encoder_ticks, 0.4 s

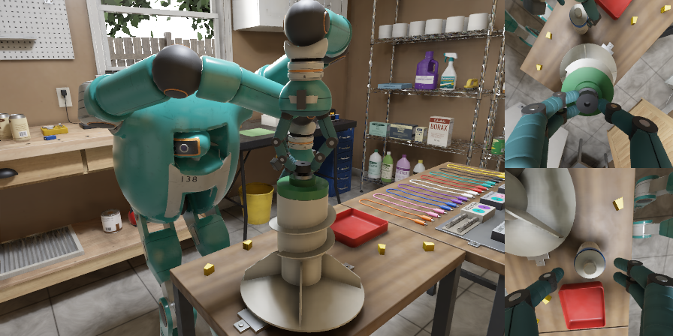R joints 133 19 -96 87 -72 70 91, 407 135 125, -1 0 -100, -100 0 1, 72, tips 0 -45 145, 12 44 146, -12 44 146. L joints 137 39 -91 70 -65 91 97, 555 11 288, 0 1 -100, 79 61 0, 24, tips 0 20 145, 12 -21 147, -12 -20 146. Torso joints 388. Base. Camera 993 -393 459, -80 53 -29, 56 83 -3
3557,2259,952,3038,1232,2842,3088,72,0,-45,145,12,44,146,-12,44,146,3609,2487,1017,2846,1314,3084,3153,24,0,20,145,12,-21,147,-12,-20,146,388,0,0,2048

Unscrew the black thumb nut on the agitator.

3557,2259,952,3038,1232,2841,3089,73,0,-46,145,12,45,146,-12,44,146,3646,2491,950,2852,1368,3048,3764,9,0,18,144,12,-18,146,-12,-18,145,388,0,0,2048
